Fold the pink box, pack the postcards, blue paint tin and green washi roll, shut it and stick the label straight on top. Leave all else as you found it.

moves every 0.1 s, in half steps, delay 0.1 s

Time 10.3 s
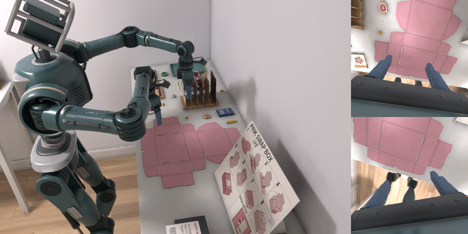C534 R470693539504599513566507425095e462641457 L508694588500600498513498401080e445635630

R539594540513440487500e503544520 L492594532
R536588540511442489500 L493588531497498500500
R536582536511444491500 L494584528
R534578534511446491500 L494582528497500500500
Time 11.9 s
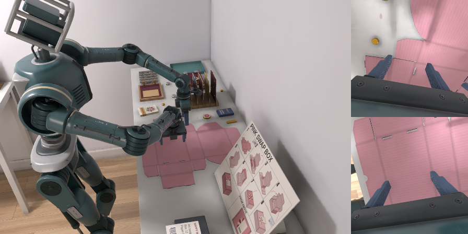C534 R488742558495594534599500513095e461670474 L505743604501600492513492401080e440661635

R497560502 L501546504
R498546501 L500534500
R500526500
L502510499
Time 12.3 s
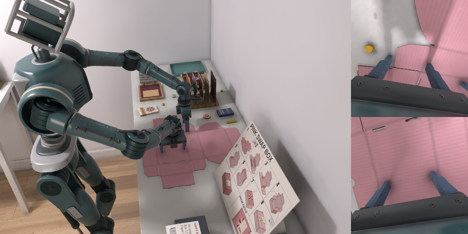C534 R487751558495594534599500513095e459674476 L505751605501600492512492401080e440665632

hold
hold
L503506485
L505504473
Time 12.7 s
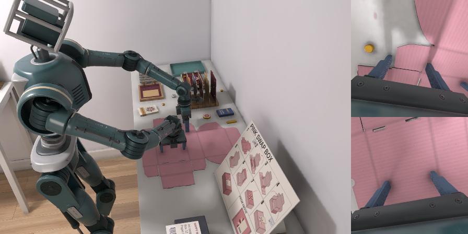C534 R487751558495594535599500513095e459674477 L505751605501600493512493401080e441665631

L503502472
L504498482
L504488482
L503474478
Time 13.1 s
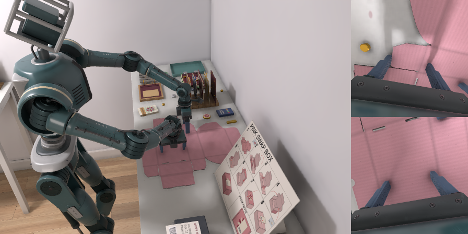C534 R487751558495594534599500513095e459674476 L505751603501600494513494401082e441666630

L503462472e503472508
L502460470
L499494496
L496532524
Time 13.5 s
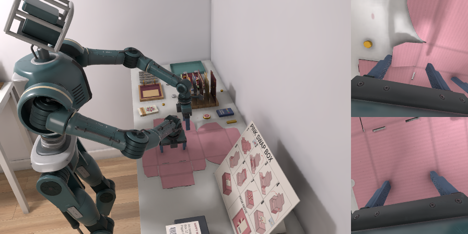C534 R487751558495594534599500513095e459674476 L506744601501600494513494401082e442661632

L497544525
L500534510
L503518488
L505502481
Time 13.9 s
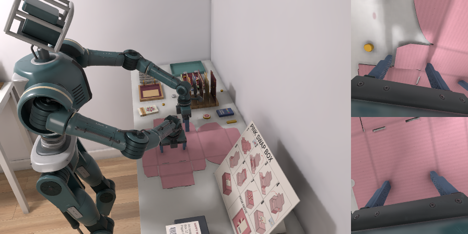C534 R487751558495594534599500513095e459674477 L505751603501600492512492401080e441665631

L505486481494500499500
L505468483489500499489
L505454481483500498500
L505448473478502497483
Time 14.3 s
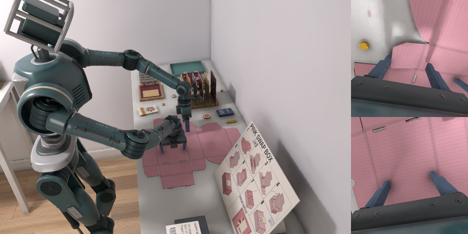C534 R487751558495594534599500513095e459674476 L505748602501599490513490401077e441664632

L504454466478502497500e493482523
Re499504506 L504462466482500499489
L507472467484500500500
R498522501 L507484467484500500489
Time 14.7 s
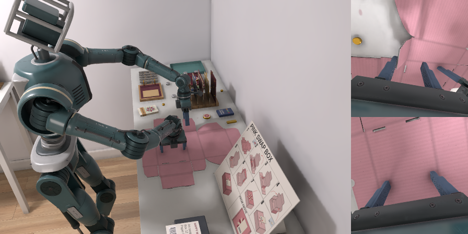C534 R488751558495594534599500513095e459674476 L506738595503597476512476404052e439660637

L507498464484500500500
L506508465486500498500
L506522465489500499500
L505532468
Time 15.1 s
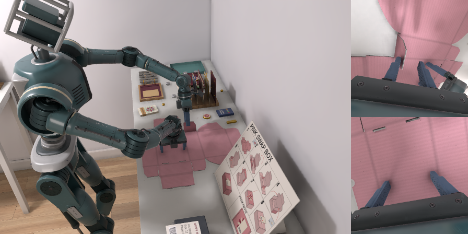C534 R488751558495594534599500513095e460673477 L507736588504594466512465407041e439662636

L505534471494500499500
L506534475494500499500
L505534481493500501500
L505534483492500499500
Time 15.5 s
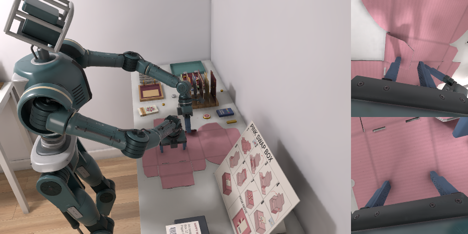C534 R488751558495594534599500513095e460673477 L508743581505592461511461409041e440667631

L503532488
L502522493500500500510
L501486504510500503500
L500458516518500504517
